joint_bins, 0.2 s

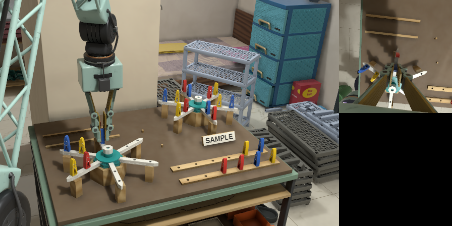R joints 34 27 122 0 31 -31, 542 -343 892, 0 0 -100, -4 -100 0, 11. Torso joints 22. Base. Camera -568 -77 1538, 82 -36 -45, -39 -92 5

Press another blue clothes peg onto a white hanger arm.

128 128 128 128 128 128 1 128 128 128 128
